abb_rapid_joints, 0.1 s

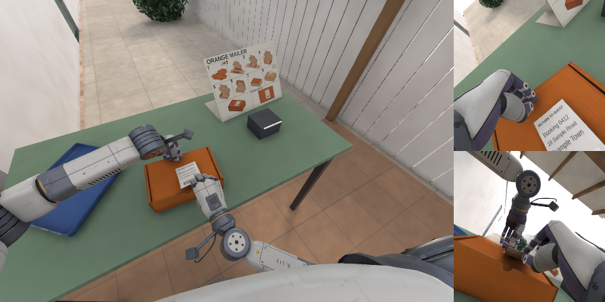R joints -5 20 -53 117 -84 -39 91, 436 18 898, 82 30 -49, 50 8 86, 0, tips 15 37 123, 17 50 124, 6 44 72, -10 40 64, -21 39 58. L joints 62 33 -77 102 37 -72 73, 571 65 870, -5 -14 -99, -100 0 5, 0, tips 14 -45 118, 23 -48 124, 3 -47 123, -12 -48 120, -27 -53 109. Torso joints 703. Base. Head -13 50. Camera 123 -18 1410, 62 -15 -77, -23 -97 0
T_ROB_R: MoveAbsJ [-5.2,20.1,-53.1,117.3,-83.9,-39.3,91.3], vmax, fine, tool0;
T_ROB_R: g_MoveTo 0.0;
T_ROB_R: Set_thumb [15.3,36.8,123.5];
T_ROB_R: Set_index [17.1,49.9,124.3];
T_ROB_R: Set_middle [6.5,43.9,71.8];
T_ROB_R: Set_ring [-9.8,40.3,63.5];
T_ROB_R: Set_little [-21.0,39.3,57.6];
T_ROB_L: MoveAbsJ [61.6,32.8,-77.4,101.9,37.1,-72.0,73.4], vmax, fine, tool0;
T_ROB_L: g_MoveTo 0.0;
T_ROB_L: Set_thumb [13.7,-45.2,118.0];
T_ROB_L: Set_index [23.3,-48.1,124.4];
T_ROB_L: Set_middle [2.9,-46.6,122.8];
T_ROB_L: Set_ring [-12.1,-47.9,120.1];
T_ROB_L: Set_little [-27.1,-53.2,109.3];
Set_torso [702.9];
Set_base [0.0,0.0,0.0];
Set_head [-13.3,50.2];

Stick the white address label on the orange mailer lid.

T_ROB_R: MoveAbsJ [-3.5,19.5,-52.5,119.7,-76.0,-39.6,83.8], vmax, fine, tool0;
T_ROB_R: Set_thumb [15.3,40.2,122.9];
T_ROB_R: Set_index [16.9,46.5,124.0];
T_ROB_R: Set_middle [6.5,43.9,68.7];
T_ROB_R: Set_ring [-9.8,40.8,61.0];
T_ROB_R: Set_little [-20.5,39.3,56.0];
T_ROB_L: MoveAbsJ [60.9,32.7,-77.8,101.1,36.9,-71.3,73.3], vmax, fine, tool0;
T_ROB_L: Set_thumb [10.8,-40.4,119.5];
T_ROB_L: Set_index [25.1,-54.3,126.6];
T_ROB_L: Set_middle [1.7,-53.0,126.8];
T_ROB_L: Set_ring [-12.6,-50.4,121.5];
T_ROB_L: Set_little [-27.2,-53.6,109.3];
Set_base [0.1,-0.2,0.0];
